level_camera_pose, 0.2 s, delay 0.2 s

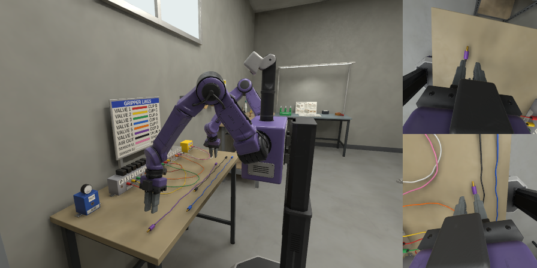R 75 445 1307, 7 97 25, 94 2 -35, 21. L -205 445 686, -11 97 -23, -90 0 43, 22. Base. Camera 521, 0 22 98, 100 2 0
R519611577507597525594502465021 L449611422489597477410500543022 B500500500

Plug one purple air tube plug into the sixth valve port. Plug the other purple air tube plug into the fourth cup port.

R522611577511597524591500459021 L450611418491597476407501536022
